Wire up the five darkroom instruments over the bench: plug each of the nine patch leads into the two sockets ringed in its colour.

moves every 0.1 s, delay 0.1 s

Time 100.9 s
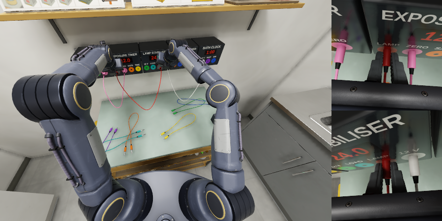C550 R490595420457573553590538521012e551565320 L425593404485574566598500522012e447539288 E500550

hold
hold
hold
hold
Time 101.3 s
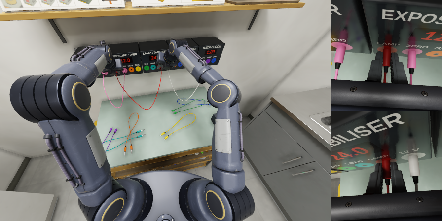C550 R490595419457573554590538521012e552565319 L425593404485574566598500522012e447539288 E500550

hold
L501498498
L501498497
hold
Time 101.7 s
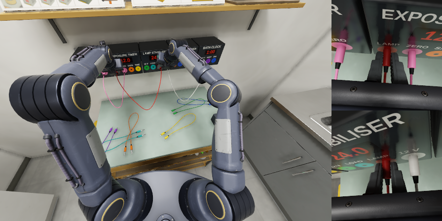C550 R490595419457573554590538521012e552564319 L425593404485573566598500522012e447539287 E500550

hold
hold
L501499498
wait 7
R501499497500500500518 L501499498500500500518
hold
hold
hold
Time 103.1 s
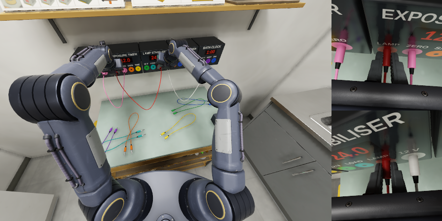C550 R490595419458573554590537521012e552564319 L425593404485573566598500522015e447539287 E500550

hold
hold
R501499497 L501499498
R503496486 L503495486
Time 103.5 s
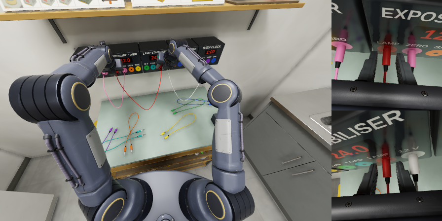C550 R490595419458573554590537521030e552564319 L425593404485573566598500522030e447539288 E500550

R506491471 L506490470
R510488456500499500500 L512487454
R513490449500498500500 L517490448498499499503
R515499450500497499500 L525500450492497498500
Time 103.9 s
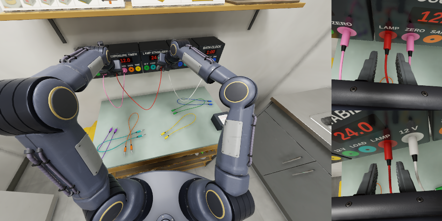C550 R493592407457573554590538521030e563552307 L429590391485573567598500522030e445533272 E500550

R516509453500495498500 L533511455487494497506
R516517459500493498500 L539519461484493496500
R515520465501491498500 L541523465482492495500
R514523471501491498500 L541525470482492495500
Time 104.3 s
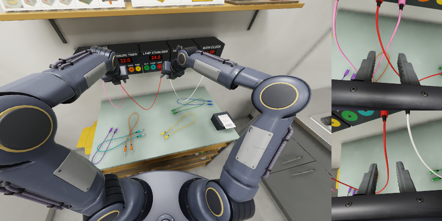C550 R500596389455573551589535528030e574546295 L442595373485585551596499530036e448532266 E500550

R513524474501491498500 L540525474483492494504
R514526475501491498500 L540526476483492493500
R515528477501490498500 L539526477483492493500
R515532478501489498500 L539527478483493492500e525507519
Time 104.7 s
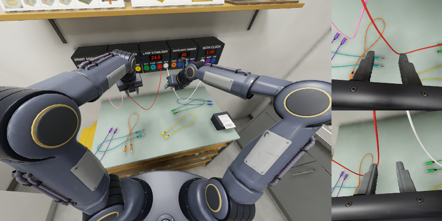C550 R505607378450573546586532541030e582546290 L459606363488596527591500541040e457533272 E500550

R516535480502488497500 L538526479483493492503e523508520
R517538481503487497500 L538526480483493491500
R517541481503486497500e527520507 L538526481484492491500
R518545482503485497500 L538526482485492490500
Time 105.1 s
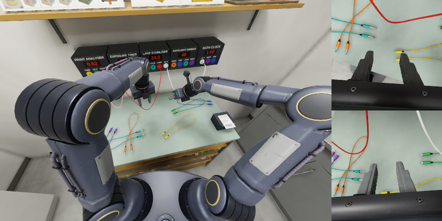C550 R512622370446574540578527556030e591551290 L475617355498600502587500550043e465537280 E500550

R519548483503484497500 L538526483485492490500
R519550485503483498500 L537525484485492489500
R519550487504483498500 L536524485486493489500
R519551491505482498500 L536525485486493489500
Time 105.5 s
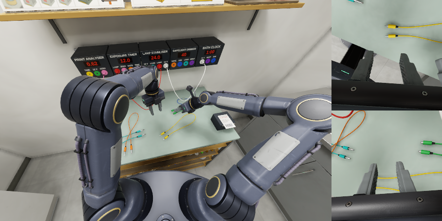C550 R520642364440574530564522574030e604565295 L491628348513597482580500560043e470542289 E500550

R517549496505481497500 L536525484486492488500
R513545503505481498500 L535525484486492488500
R509539510505481498500 L534524485488493488500
R505533521505481498500 L534524485488493488500e507517520
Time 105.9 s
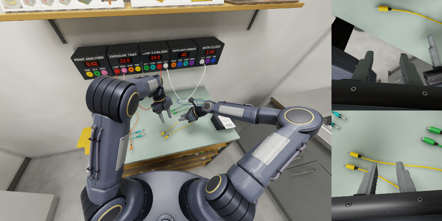C550 R527662364435574518542514590030e612586302 L506639342532588465573501568043e472548298 E500550

R501525531505481499500 L532522485489493488500e507517518
R496516540505482500500 L528520486490494489500
R491510548506483500500 L527518485491494489500
R489504550505485499500 L523515487492494491500
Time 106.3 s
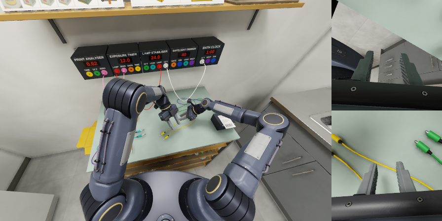C550 R527672378432573505516508598030e605604315 L520648337549575456567501575043e474554305 E500550

R489502549505486500500 L521514488493495491500
R490500545504487500500 L519513489494496492500
R492501538503489500500 L516511492495497494500
R493499525503493500500 L510506494497498496500
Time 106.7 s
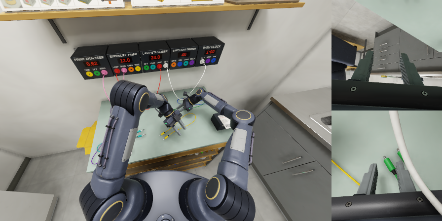C550 R523673397432573495495502600030e584615328 L529654332560564453561501579043e475559309 E500550

R496499511 L504503496
L500499498500499499500
hold
hold
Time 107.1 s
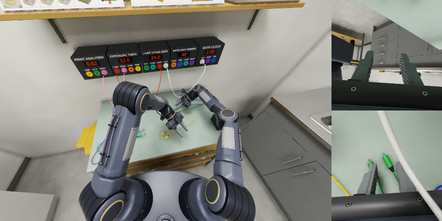C550 R521673402432573494491500600030e580616331 L531655331563562453560500580043e475560310 E500550

hold
hold
L498500500
L497500501
L498500500
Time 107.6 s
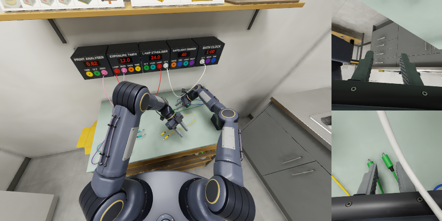C550 R522673402432573494491500600030e580616330 L531655331563562453560500580043e474560311 E500550

hold
hold
R494506500
R488513500
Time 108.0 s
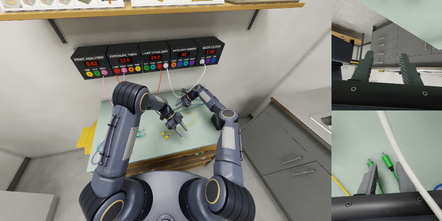C550 R521674403432573494491500600030e579617331 L531655332563562453560500580043e474560311 E500550

R486517500
R488517499500500500500
R492514499
R495510499
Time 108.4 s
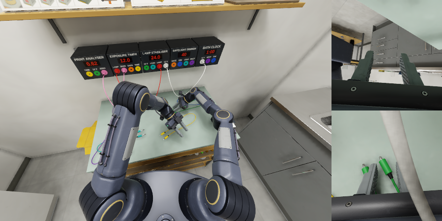C550 R516682403432573494491500600030e575621332 L531655332563562453560500580043e475560310 E500550

R498504499
R498501498
hold
R499499499500500500470
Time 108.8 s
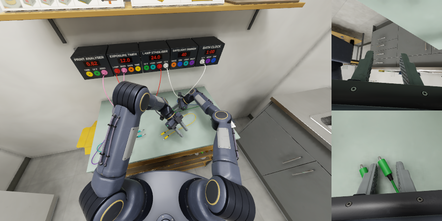C550 R516683403432573494491500600030e574622332 L531655332563562453560500580043e475560310 E500550

R500499499
hold
hold
hold
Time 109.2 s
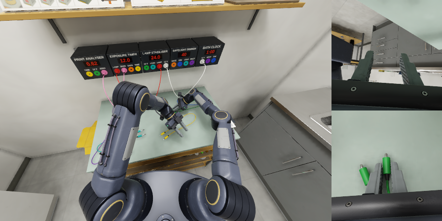C550 R516683403432573494491500600013e574622332 L531655332563562453560500580043e475560310 E500550

hold
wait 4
R499498498
hold
hold
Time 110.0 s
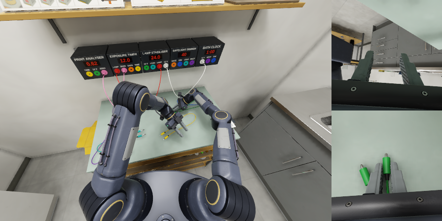C550 R516683403432573494491500600012e574622332 L531655332563562453560500580043e475560310 E500550

hold
R503489493500503501500
R508479486500506502500e538485487
R517479477500511504500e557483476
R521486470500514505500e561486469
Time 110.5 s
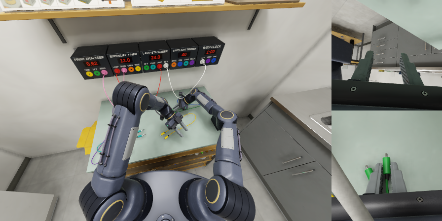C550 R518678399430572498497500600012e589617327 L531656331563562453560500580043e475561310 E500550

R525489466500516506500
R526488464501517506500
R527484465501518506500
R528476469502518507500
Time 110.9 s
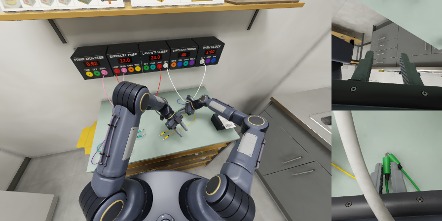C550 R529673386427566516521500598012e612609310 L531655332563562453560501580043e474560311 E500550

R529465477502518506500
R529458485502516506500
R527451492502514505500
R526448498502513504500
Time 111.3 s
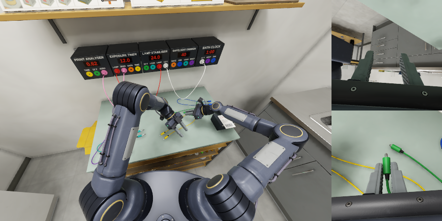C550 R541659378428559537545500589012e623597292 L531656332563562453560501580043e474561311 E500550

R523447503502511503500
R522446506502510503500
R520448507502510503500
R521446508502510503500
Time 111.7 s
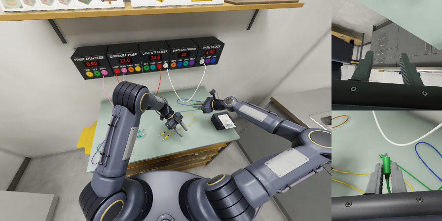C550 R551637380432555549559500581012e624583281 L530656332563562453560501580043e474561311 E500550

R521446507502510503500
R521446506503510503500
R521447506503509502500
R521446506503509502500
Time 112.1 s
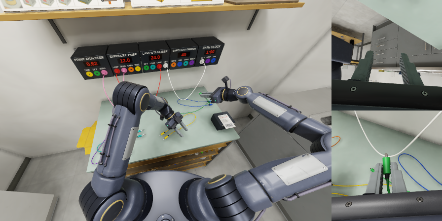C550 R561615383438550561570500571012e621572273 L530656332563562453560501580043e474561311 E500550

R521445507503510502500
R521446506503510502500
R521446505503510502500e489481489
R521445504503510502500
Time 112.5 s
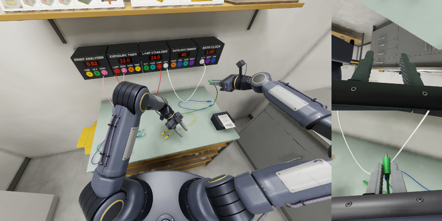C550 R570593386446546570579500561012e616563267 L530656332563562453560501580043e474561311 E500550

R520445504503511502500
R517444503503511502500
R513445500504511502500
R510445498504512502500
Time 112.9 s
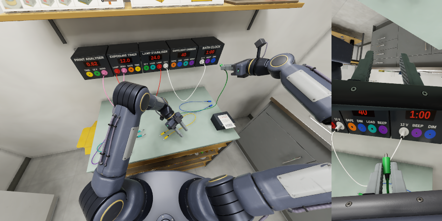C550 R578570388456542580588500548012e609553263 L530656332563562453560501580043e474561311 E500550

R503446494504513502500
R495449491504514501500
R489454488505513501500
R486461487504511501500
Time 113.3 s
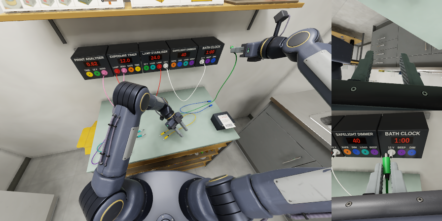C550 R579548386471536589595500531012e594542255 L530656332563562452560501580043e474561311 E500550

R487467487503510501500
R487465488503509500500e433475488
R487463488503508500500e436481492
R488462488503507500500
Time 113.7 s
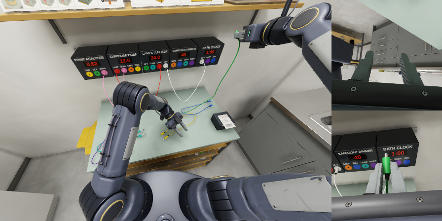C550 R574534381484532593599500517012e570532250 L531656332563562452560501580043e474561311 E500550

R492466490502506500500
R496469492502504500500
R496469492502503500500
R497469492501503500500
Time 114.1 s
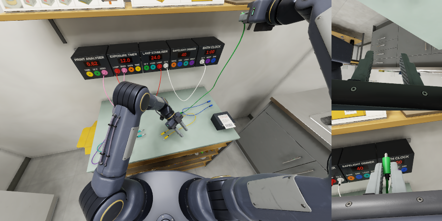C550 R571520378491529595600500510012e561531250 L531656332563562453560500580043e475561311 E500550

R496469493501503500500
R497469494501503500500
R497468493502503500500
R498468493502503500500
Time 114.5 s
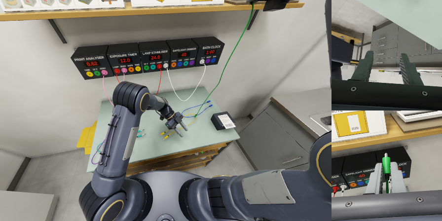C550 R570507376495528596600500505012e557530254 L531656332563562453560500580043e475561311 E500550

R497468493501503500500
R498472494501503500500
R497478495
R498486496501501500500
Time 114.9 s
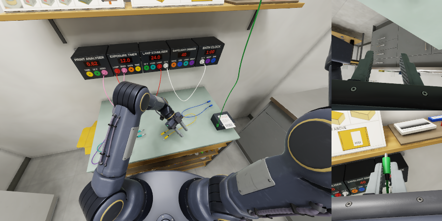C550 R570495374499526596600500501012e554531260 L531656332563562453560500580043e475561311 E500550

R499494498
hold
hold
hold
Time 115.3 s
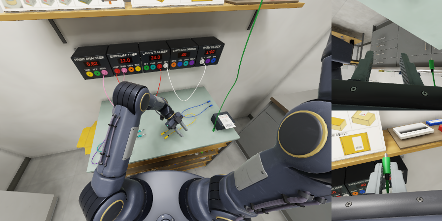C550 R570493373499526597600500501012e553531261 L531656332563562453560500580043e475561311 E500550

hold
R499499498
hold
hold
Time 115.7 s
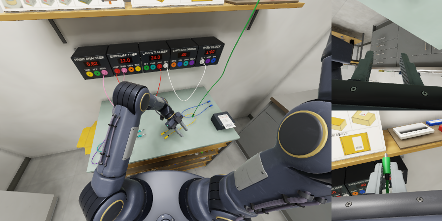C550 R570493373499526597600500501012e553531261 L531656332563562453560500580043e475561311 E500550

hold
hold
hold
hold
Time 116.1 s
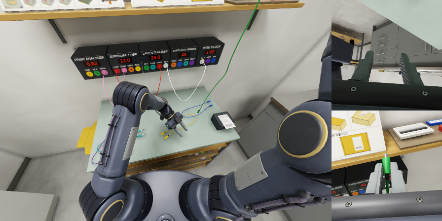C550 R570493373499526597600500501012e553531261 L531656332563562453560500580043e475561311 E500550

hold
hold
hold
hold
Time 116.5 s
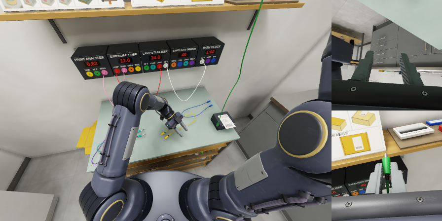C550 R570493373499526597600500501012e553531261 L531656332563562453560500580043e475561311 E500550

hold
hold
hold
hold
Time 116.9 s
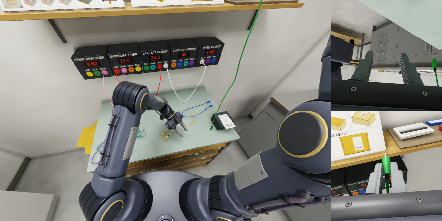C550 R570493373499526597600500501012e553531261 L531656332563562453560500580043e475561311 E500550

hold
hold
hold
hold
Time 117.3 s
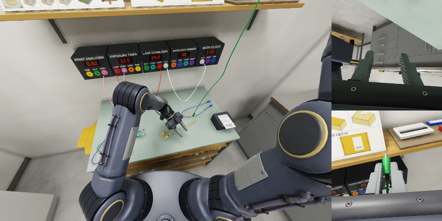C550 R570493373499526597600500501012e553531261 L531656332563562453560500580043e475561311 E500550

hold
hold
hold
hold
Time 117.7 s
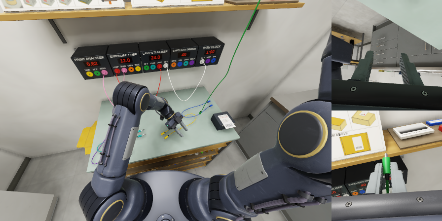C550 R570493373499526597600500501012e553531261 L531656332563562453560500580043e475561311 E500550

hold
hold
hold
hold
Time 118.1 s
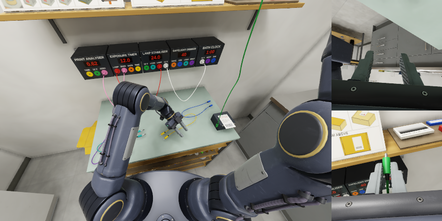C550 R570493373499526597600500501012e553531261 L531656332563562453560500580043e475561311 E500550

hold
hold
hold
hold
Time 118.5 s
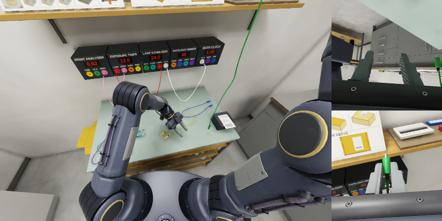C550 R570493373499526597600500501012e553531261 L531656332563562453560500580043e475561311 E500550

hold
hold
hold
hold
